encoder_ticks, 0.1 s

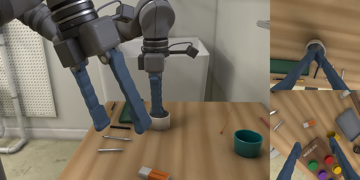R joints 47 49 -43 117 100 -126 38, 532 -281 153, 30 -2 -95, 78 -57 26, 80. L joints 51 -11 -34 60 149 137 -24, 602 -28 55, 0 0 -100, -15 -99 0, 2. Camera 582 -636 338, -6 94 -35, 100 4 -5
2586,2611,1556,3376,3186,614,2477,80,2630,1928,1661,2726,3743,3612,1775,2

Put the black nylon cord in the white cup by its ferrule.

2586,2611,1557,3376,3186,614,2476,80,2629,1927,1661,2728,3741,3609,1772,17
